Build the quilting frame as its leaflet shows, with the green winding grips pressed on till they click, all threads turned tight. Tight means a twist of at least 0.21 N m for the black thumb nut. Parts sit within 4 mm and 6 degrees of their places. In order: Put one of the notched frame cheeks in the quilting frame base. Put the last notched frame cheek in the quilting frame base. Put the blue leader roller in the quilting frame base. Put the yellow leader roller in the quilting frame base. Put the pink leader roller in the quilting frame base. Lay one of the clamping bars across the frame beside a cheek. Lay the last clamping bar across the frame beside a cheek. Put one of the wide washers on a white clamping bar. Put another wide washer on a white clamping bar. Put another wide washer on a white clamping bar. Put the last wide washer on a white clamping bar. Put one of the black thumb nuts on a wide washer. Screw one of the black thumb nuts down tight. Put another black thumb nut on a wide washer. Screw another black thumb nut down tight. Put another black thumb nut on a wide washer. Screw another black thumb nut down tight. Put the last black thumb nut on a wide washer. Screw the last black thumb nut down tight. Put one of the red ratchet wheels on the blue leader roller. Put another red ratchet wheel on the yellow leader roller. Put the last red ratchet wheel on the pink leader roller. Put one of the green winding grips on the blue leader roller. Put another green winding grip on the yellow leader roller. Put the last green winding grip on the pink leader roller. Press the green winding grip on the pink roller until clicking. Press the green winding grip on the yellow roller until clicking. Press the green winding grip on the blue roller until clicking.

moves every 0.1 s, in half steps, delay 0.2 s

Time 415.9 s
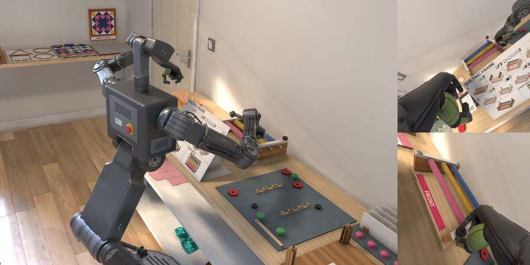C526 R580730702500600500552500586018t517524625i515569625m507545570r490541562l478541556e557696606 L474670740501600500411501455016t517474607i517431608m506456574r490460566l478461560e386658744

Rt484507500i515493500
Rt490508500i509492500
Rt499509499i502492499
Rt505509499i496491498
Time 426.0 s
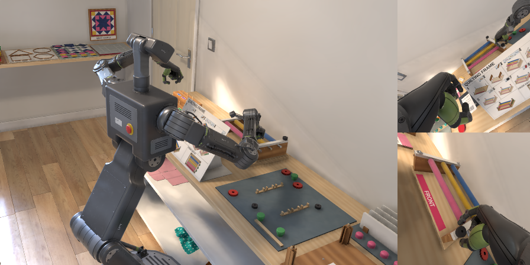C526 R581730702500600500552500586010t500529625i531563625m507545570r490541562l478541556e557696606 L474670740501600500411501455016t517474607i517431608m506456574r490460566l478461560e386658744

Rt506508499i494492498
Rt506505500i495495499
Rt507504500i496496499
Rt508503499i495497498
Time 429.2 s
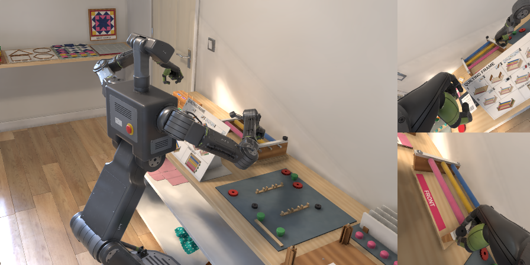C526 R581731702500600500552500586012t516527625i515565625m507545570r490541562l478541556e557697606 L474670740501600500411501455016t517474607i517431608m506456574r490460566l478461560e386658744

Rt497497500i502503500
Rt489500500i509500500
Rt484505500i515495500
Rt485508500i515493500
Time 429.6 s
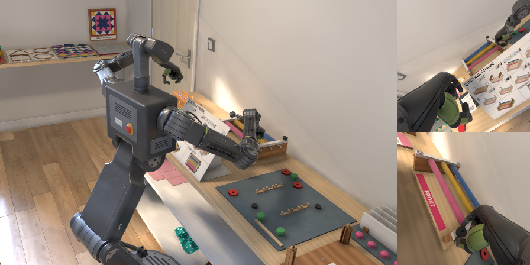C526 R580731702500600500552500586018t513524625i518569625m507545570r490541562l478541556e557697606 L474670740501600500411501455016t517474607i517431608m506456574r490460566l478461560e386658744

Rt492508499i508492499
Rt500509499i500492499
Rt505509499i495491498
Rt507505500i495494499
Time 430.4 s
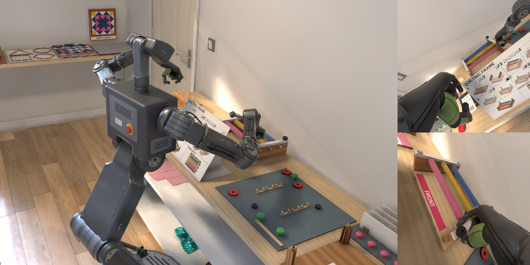C526 R580731702500600500552500586003t502534625i528559625m507545570r490541562l478541556e557697606 L474670740501600500411501455016t517474607i517431608m506456574r490460566l478461560e387658744

Rt511503498i493497498
Rt511504499i493496499
Rt511506499i493495499
Rt509507499
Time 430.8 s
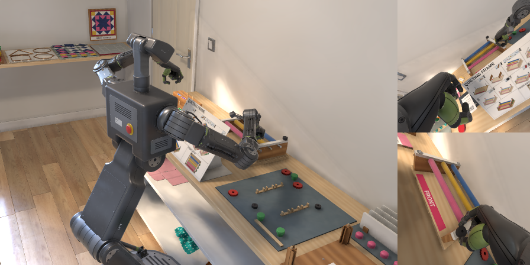C526 R581731702500600500551500586010t509529624i521563625m507545570r490541562l478541556e557697606 L474670741501600500411501455016t517474607i517431608m506456574r490460566l478461560e387658744

Rt506500500i497501500
Rt504498500i499503500
Rt503496499i499505499
Rt499497499i500504499
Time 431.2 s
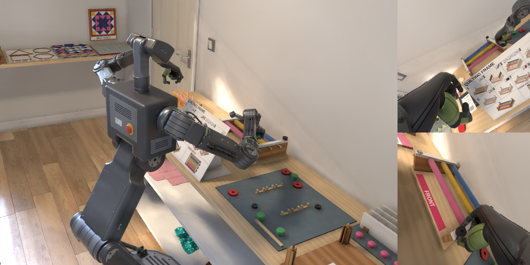C526 R581731702500600500552500586014t516527625i515566626m507545570r490541562l478541556e557697606 L474670740501600500411501455016t517474607i517431608m506456574r490460566l478461560e387658744

Rt492498500i506502500
Rt485503500i513497500
Rt483507500i515493500
Rt489508500i511492500
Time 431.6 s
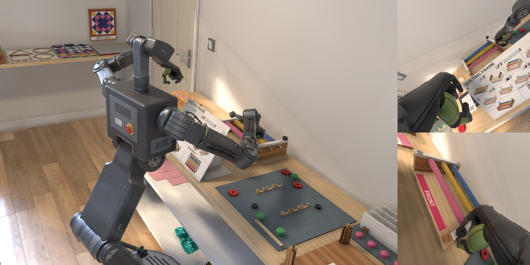C526 R580731702500600500552500586018t510524625i521569625m507545570r490541562l478541556e557697606 L474670741501600500411501455016t517474607i517431608m506456574r490460566l478461560e386658744

Rt497508500i503492500
Rt504509500i497492499
Rt507509499i495492498
Rt507505500i496495499
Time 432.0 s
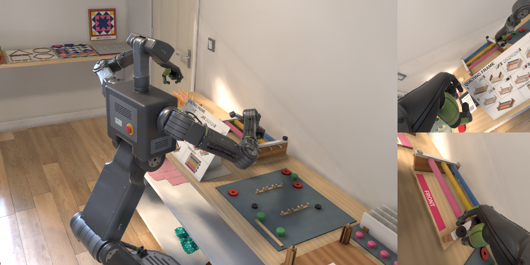C526 R580731702500600500552500586004t500533625i530559625m507545570r490541562l478541556e557697606 L474670740501600500411501455016t517474607i517431608m506456574r490460566l478461560e386658744

Ri496496499
Rt508503499i495497498
Rt509503499i494497498
Rt510503499i493497498
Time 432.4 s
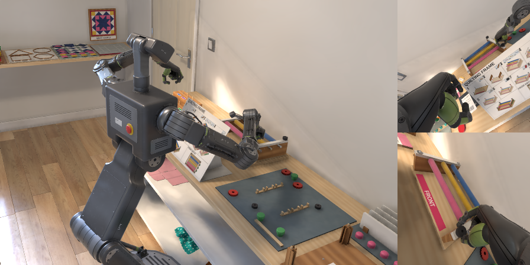C526 R580731702500600500552500586004t502533625i528560625m507545570r490541562l478541556e557697606 L474670740501600500411501455016t517474607i517431608m506456574r490460566l478461560e387658744

Rt511504498i493496498
Rt512505498i493496498
Rt511507498i495495498
Ri497494498
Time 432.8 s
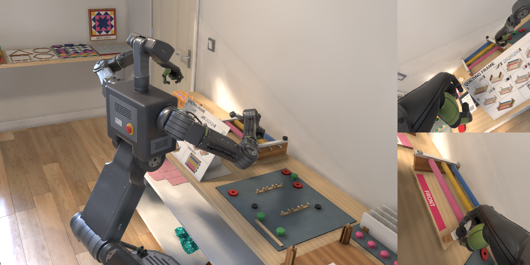C526 R580731702500600500551500586011t510528625i519564625m507545570r490541562l478541556e557697606 L474670741501600500411501455016t517474607i517431608m506456574r490460566l478461560e387658744

Rt505500500i498501500
Rt503497500i498504500
Rt502496500i499504500
Rt495497500i504503500
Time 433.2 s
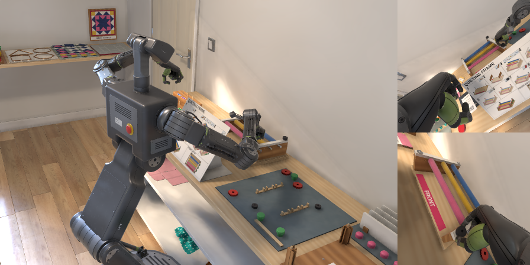C526 R580731702500600500552500586014t517526625i515566625m507545570r490541562l478541556e557697606 L474670740501600500411501455016t517474607i517431608m506456574r490460566l478461560e387658744

Rt488501500i511499500
Rt483505500i515495500
Rt485508500i513493500
Rt494508499i506492499
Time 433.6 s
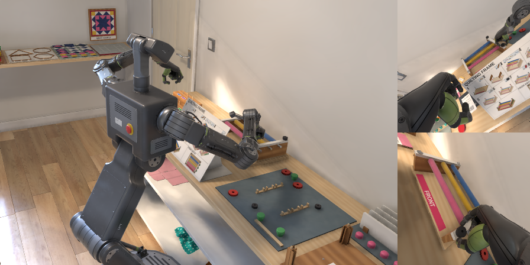C526 R580731702500600500552500586016t506525625i525567625m507545570r490541562l478541556e557697606 L474670741501600500411501455016t517474607i517431608m506456574r490460566l478461560e386658744

Rt502509499i499492499
Rt507509499i495491498
Rt507505500i495494499
Ri496496499
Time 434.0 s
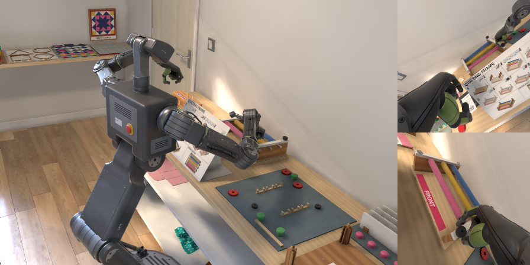C526 R580731702500600500552500586003t501534624i530559625m507545570r490541562l478541556e557697606 L474670740501600500411501455016t517474607i517431608m506456574r490460566l478461560e386658744

Rt507504500i495496499
Rt509503499i495497498
Rt510503499i493497498
Rt512504499i493497498
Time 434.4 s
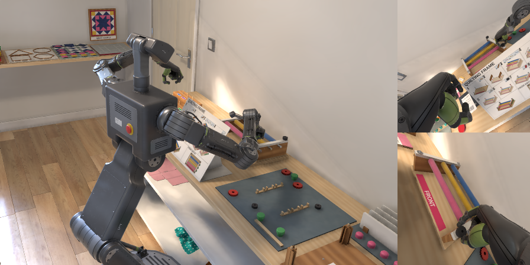C526 R580731702500600500552500586005t502533625i527560625m507545570r490541562l478541556e557697606 L474670740501600500411501455016t517474607i517431608m506456574r490460566l478461560e387658744

Rt512505498i493496498
Rt511506498i493495498
Rt510508498i496494498
Rt506501500i497500500
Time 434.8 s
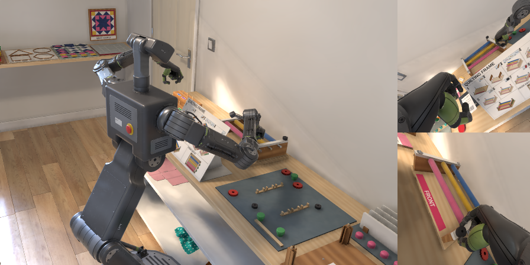C526 R581731702500600500552500586012t512527625i518565625m507545570r490541562l478541556e557697606 L474670740501600500411501455016t517474607i517431608m506456574r490460566l478461560e387658744

Rt504498500i499503500
Rt503497500i499504500
Rt499497500i502503500
Rt490499500i508501500
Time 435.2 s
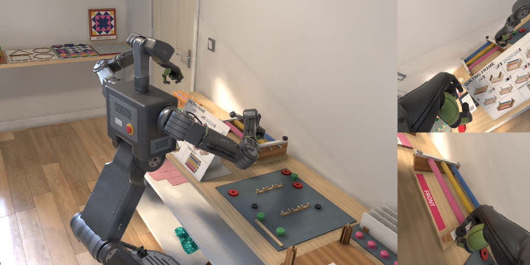C526 R580731702500600500552500586016t517525625i515567625m507545570r490541562l478541556e557697606 L474670740501600500411501455016t517474607i517431608m506456574r490460566l478461560e387658744

Rt484504500i514497500
Rt484508500i515493500
Rt490509499i509492499
Rt499509499i502492499
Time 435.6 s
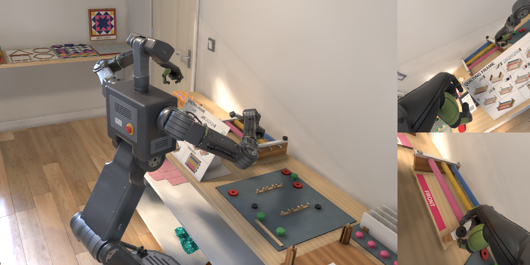C526 R580731702500600500552500586014t503527625i528566625m507545570r490541562l478541556e557697606 L474670741501600500411501455016t517474607i517431608m506456574r490460566l478461560e386658744

Rt505509499i496492498
Rt507508500i495492499
Rt507505500i496495499
Rt508504500i496495499
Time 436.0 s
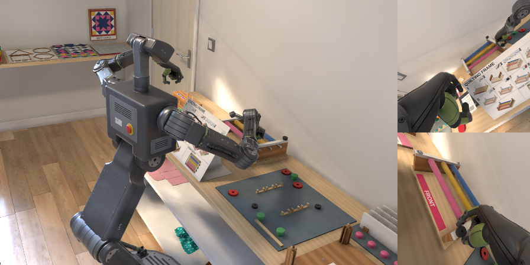C526 R580731702500600500552500586003t501534624i530559625m507545570r490541562l478541556e557697606 L474670740501600500411501455016t517474607i517431608m506456574r490460566l478461560e386658744

Rt509503499i495496498
Rt510503499i493497498
Rt511504499i492497498
Rt511505499i492496498
